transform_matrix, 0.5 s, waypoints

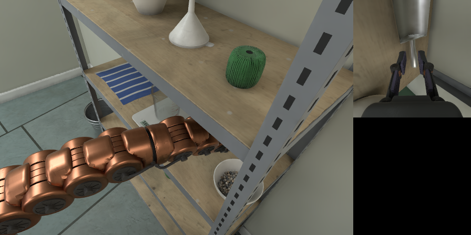R 548 -726 55, 51 -49 -71, 51 -49 71, 25. Camera 56 -535 665, 69 5 -73, 10 -99 4
matrix: 0.694 0.511 0.507 0.548 0.720 -0.489 -0.493 -0.726 -0.004 0.707 -0.707 0.055; gripper: 0.025

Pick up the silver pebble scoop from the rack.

matrix: 0.682 0.519 0.515 0.576 0.732 -0.484 -0.480 -0.734 0.000 0.704 -0.710 0.032
